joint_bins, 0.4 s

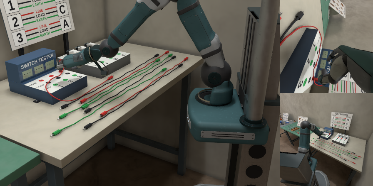R joints 9 21 118 -27 -59, 673 -118 108, 54 -61 -58, 81 57 16, 19, tips 17 23 106, 17 71 107, 7 43 74. Torso joints 477. Base. Camera 203 1272 667, 10 -90 -43, -99 -11 -1

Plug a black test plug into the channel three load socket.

114 105 145 154 186 51 128 128 128 128 128 128 128 128 128 128 128 128 128
